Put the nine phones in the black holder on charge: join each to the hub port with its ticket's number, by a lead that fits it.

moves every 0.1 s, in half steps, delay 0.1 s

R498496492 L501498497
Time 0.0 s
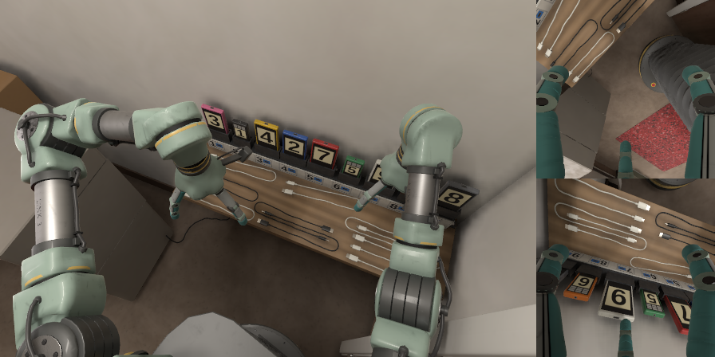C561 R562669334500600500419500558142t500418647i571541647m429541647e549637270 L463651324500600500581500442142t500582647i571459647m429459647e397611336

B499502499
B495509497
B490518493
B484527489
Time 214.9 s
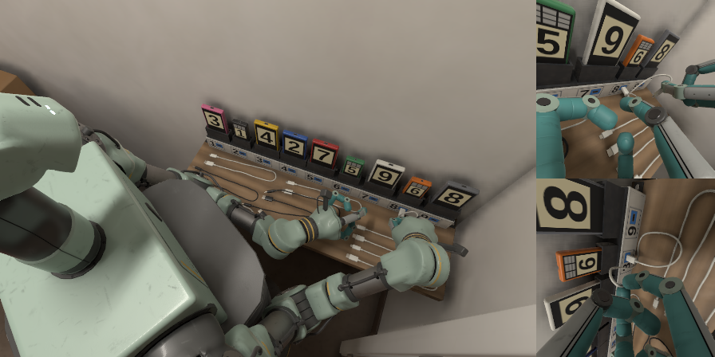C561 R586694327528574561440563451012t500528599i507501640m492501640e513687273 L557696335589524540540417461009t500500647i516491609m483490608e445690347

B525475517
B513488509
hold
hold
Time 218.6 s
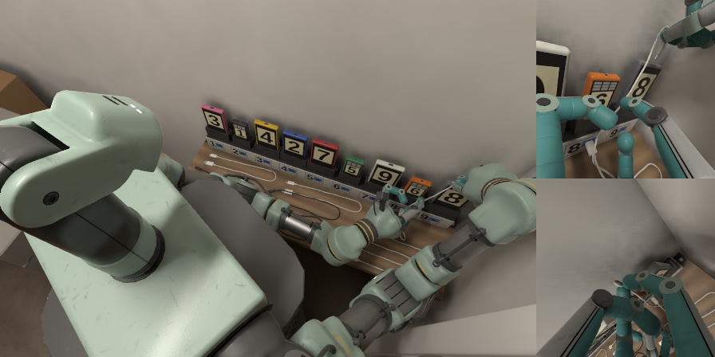C561 R608662340526574562477567429012t500528599i507501640m492501640e553669277 L585686336587504549532420449009t500500647i516491609m483490608e471683339

hold
hold
R498498501 L497498504 B500501499
R498498510501498502500 L497498508500498500500 B499502495
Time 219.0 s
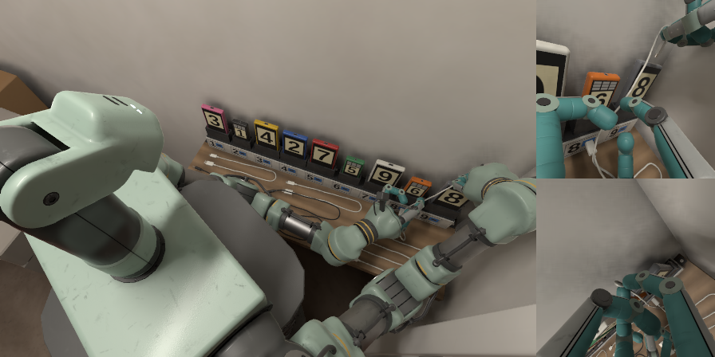C561 R608662340527573562478568430012t500528599i507501640m492501640e552669277 L585686336587504549532420449009t500500647i516491609m483490608e471683340

R498498519501496502500 L497496517500496500500 B498504490
R498496528501494502500 L499496525500494500500 B496506485
R499496534501492502500 L499496530500492500500 B496508482
R498496537501490502500 L498496532500490500500 B496508481
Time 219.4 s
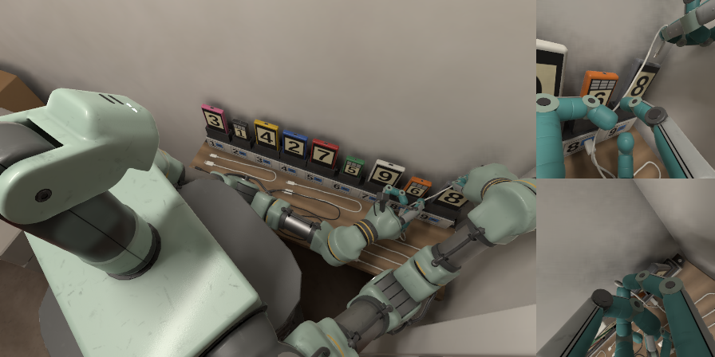C561 R608662339527574561478567429012t500527599i507501640m492501640e551668275 L585686335588505548532420449009t500500647i516491609m483490608e471683340

R499496538504490503500 L498496532500490500500 B496508482
R500496533504492503500 L500498529500492500500 B496507485
R501496524 L501498521500494500500 B497505490
R501496515 L500498513 B499502495
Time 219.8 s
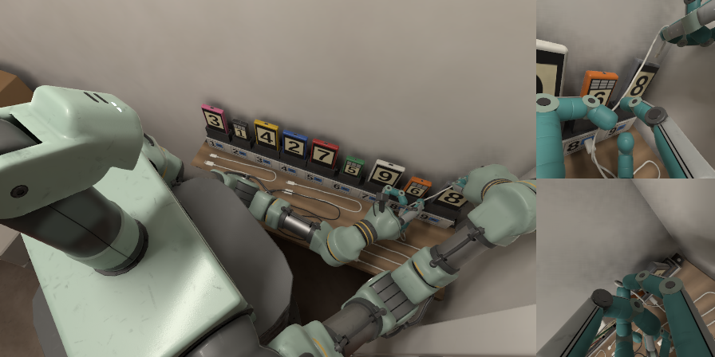C561 R608662339527574562477567429012t500528599i507501640m492501640e549665274 L584686335588505548532420449009t500500647i516491609m483490608e471682341

R499498507503498501500
hold
hold
hold
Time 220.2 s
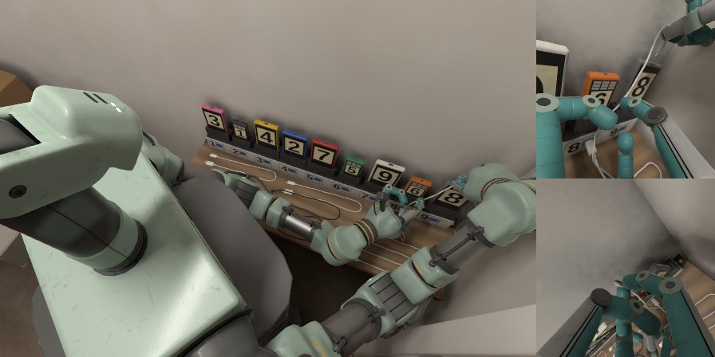C561 R608662340528573562478568430012t500528599i507501640m492501640e548665275 L585686336587505548532420449009t500500647i516491609m483490608e471682341

R498496505498504501500 L500496500505500502500
R498498510495510503500 L503496501511500504500
R500500513493512503500 L509494500520500508500
R498504514491512504500 L513492500528500511500
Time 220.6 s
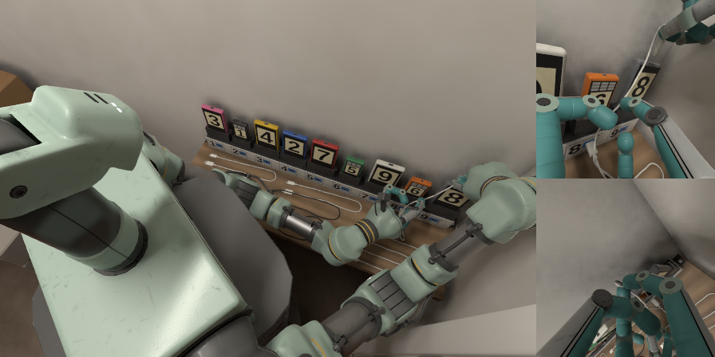C561 R609662341529575560474566430012t500528599i507501640m492501640e548664276 L586686336587504549534423445009t500500647i516491609m483490608e472682341

R497506512 L518490500536500514500
R496506506 L520490499541500516500
L520490499544500517500
L521490499544500519500
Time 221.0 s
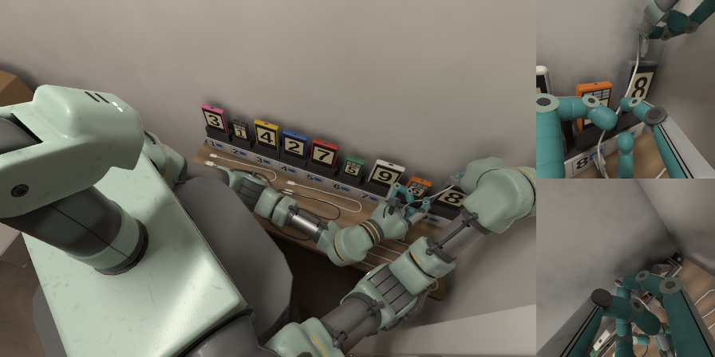C561 R609663342530577556471564429012t500528599i507501640m492501640e548664277 L589685336587501549540440431009t500500647i516491609m483490608e476679342

L522490500544500519500
L522490500544500519500
L521490501544500519500
L521490501546500518500
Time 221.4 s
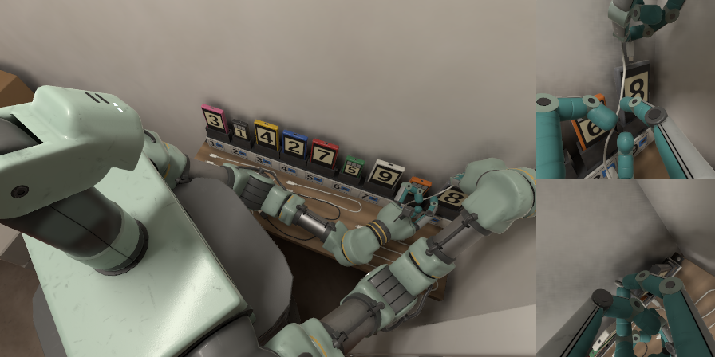C561 R609664342530577556471564429012t500527599i507501640m492501640e548664277 L593684336587498549545463419009t500500647i516491609m483490608e481675342

L522490500546500518500
L522490500544500519500
L522490500544500519500
L522490500544500519500
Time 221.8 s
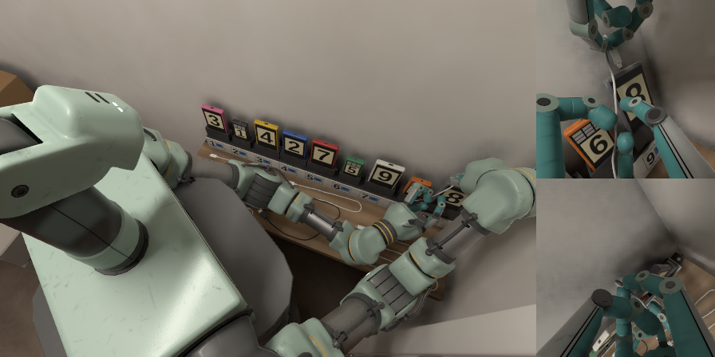C561 R609664342530577556471564429012t500528599i507501640m492501640e548664277 L597683336587494548548490413009t500500647i516491609m483490608e486671342

L522488500544500519500
L521488501544500517500
L519490502538500515500
L516492506533500513500
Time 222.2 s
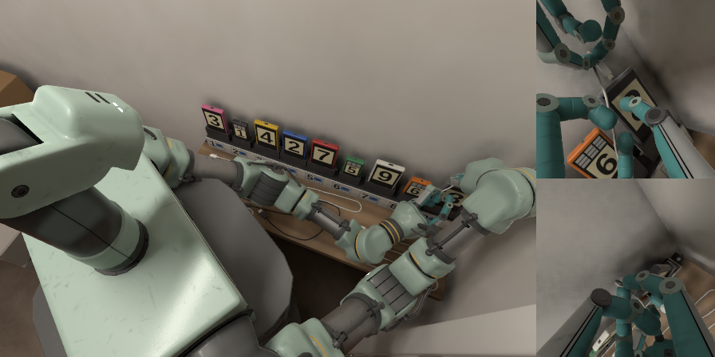C561 R609664342530577556471564429012t500528599i507501640m492501640e548664277 L601682336588491546547516413009t500500647i516491609m483490608e489667341

L512492507522500509500
L508494512514500506500
L506494513
L502496514
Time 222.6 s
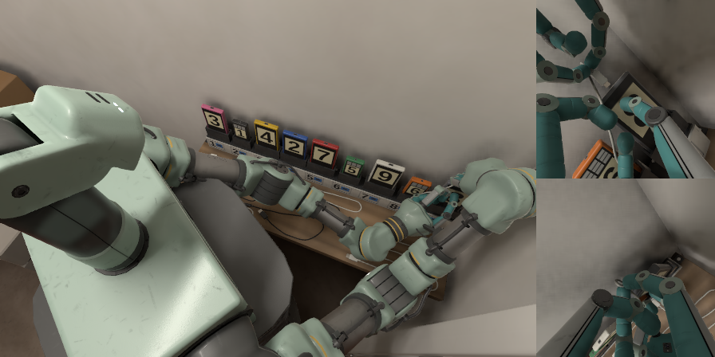C561 R609664342530577557471564429012t500528599i507501640m492501640e548664277 L603681337588490546546527416009t500500647i516491609m483490608e491665341

L502498513
L500498509
hold
Lt500500499
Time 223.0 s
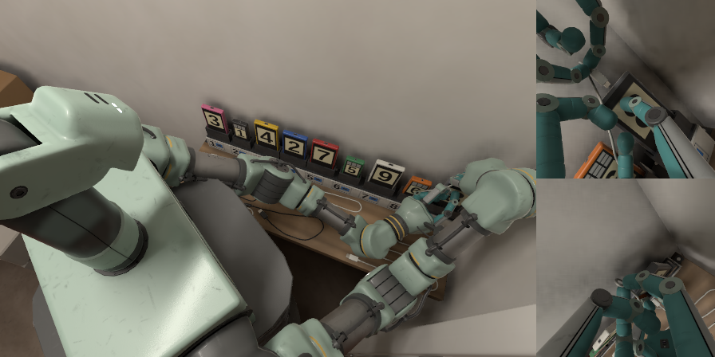C561 R609663342530577557471564429012t500528599i507501640m492501640e548664277 L604681338589490545546528416010t500500647i516491609m483490608e492665342

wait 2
Lt500499500
R496496502
hold
Lt500499500
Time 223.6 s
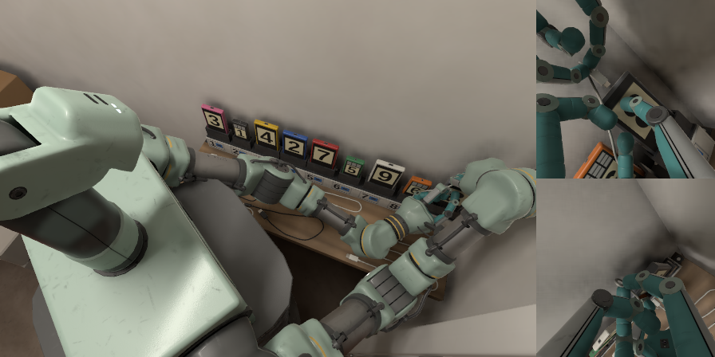C561 R609663342530577557471564429012t500528599i507501640m492501640e548664277 L604681338589491545546527416010t500500647i516491609m483490608e492665341

Lm500500501
R496498502
hold
Lt500499499
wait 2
R498498501
R498500501 Lm500500499
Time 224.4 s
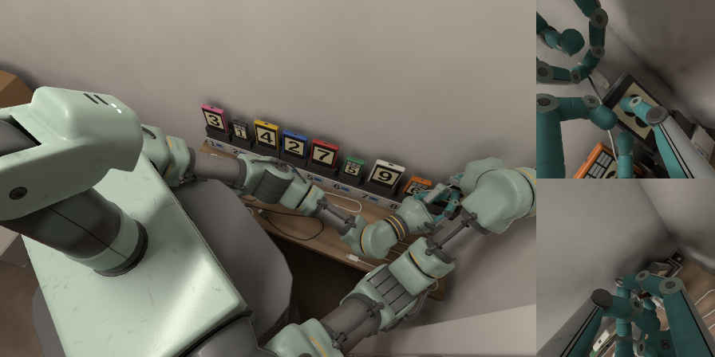C561 R609664342530577557471564429012t500527599i507501640m492501640e548664277 L604681338589491545546528416010t500500647i516491609m483490609e492665342

R500500500 Lt500498500
hold
hold
hold
